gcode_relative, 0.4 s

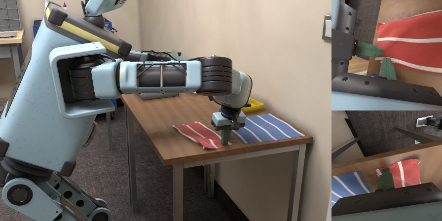R 551 -110 796, -1 26 -97, -100 0 1, 0. L 574 -75 799, -34 -47 -81, 1 87 -50, 0. Base. Camera -39 -1276 1381, 28 90 -34, 95 -30 -1

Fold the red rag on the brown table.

T1 G91 G1 X4.1 Y1.1 Z0.0
